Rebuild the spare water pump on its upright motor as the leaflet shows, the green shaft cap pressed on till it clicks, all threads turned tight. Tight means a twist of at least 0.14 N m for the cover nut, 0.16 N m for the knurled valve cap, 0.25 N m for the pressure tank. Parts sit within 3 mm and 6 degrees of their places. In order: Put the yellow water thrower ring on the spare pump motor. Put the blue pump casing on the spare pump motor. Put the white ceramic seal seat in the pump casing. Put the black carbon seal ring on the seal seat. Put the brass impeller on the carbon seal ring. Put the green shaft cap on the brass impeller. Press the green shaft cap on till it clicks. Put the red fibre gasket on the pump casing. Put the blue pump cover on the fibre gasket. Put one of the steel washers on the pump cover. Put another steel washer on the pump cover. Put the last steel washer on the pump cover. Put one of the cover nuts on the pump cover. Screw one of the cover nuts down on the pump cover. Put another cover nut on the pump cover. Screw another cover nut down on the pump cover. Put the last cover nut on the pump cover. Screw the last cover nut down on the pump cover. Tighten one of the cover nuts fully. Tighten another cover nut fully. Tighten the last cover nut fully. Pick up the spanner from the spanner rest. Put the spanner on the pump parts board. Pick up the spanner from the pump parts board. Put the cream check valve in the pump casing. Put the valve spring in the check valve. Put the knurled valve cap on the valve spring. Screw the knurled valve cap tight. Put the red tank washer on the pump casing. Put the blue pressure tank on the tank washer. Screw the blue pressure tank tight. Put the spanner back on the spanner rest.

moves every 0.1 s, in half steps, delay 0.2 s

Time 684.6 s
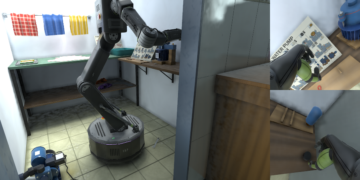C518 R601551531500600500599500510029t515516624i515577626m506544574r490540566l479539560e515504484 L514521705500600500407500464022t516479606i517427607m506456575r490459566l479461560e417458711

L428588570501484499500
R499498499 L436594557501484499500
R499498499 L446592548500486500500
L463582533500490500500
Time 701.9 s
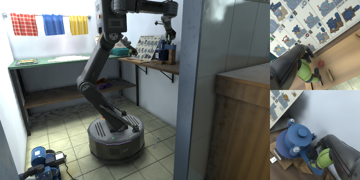C518 R577518638500600499549501587021t515521624i515572626m507543574r490541566l479539559e558460541 L494559725500600499414499450023t516479606i517427607m506456574r490459566l479461560e414460710

R501496499503478500500t500507499i501494499m500501498r500500498l500501499
R500498497501516501500t500511498i501491498m500500497r500500497l501500497e501486504
R499498496500550500500t500511498i501491498m500500497l501501497
R499498496500568500500t500513498i501490498m500500497r500500497
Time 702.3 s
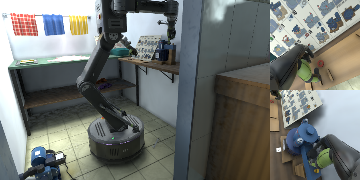C518 R577518638500600500523500597019t516522624i515568625m507544573r490541565l478539559e558459541 L494559725500600499414499450023t516479606i517427607m506456574r490459566l479461560e414460710

R497498497500580500500t502512498m500500497r500500497l501501498
R499496496501588499500i501490498m500500497l500500498
R499496496501596499500m500500497r500500497l500500498
R497496497501604499500m500500497l500500498e483504580
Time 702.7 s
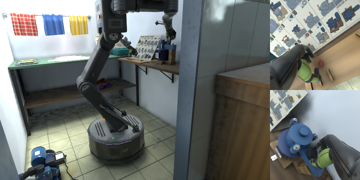C518 R577518638499600500568501573017t514523624i515568625m507543569r490541561l479540555e558456545 L494559725500600499414499450023t516479606i517427607m506456574r490459566l479461560e414460710

R497496497501612499500m500500497r500500497l500501498
R497496500501614499500e464510604
R496496498500596500500t502508499i501494499l500500499
R496496498500556500500t501502500i500499500m500500501r500500501l500499501
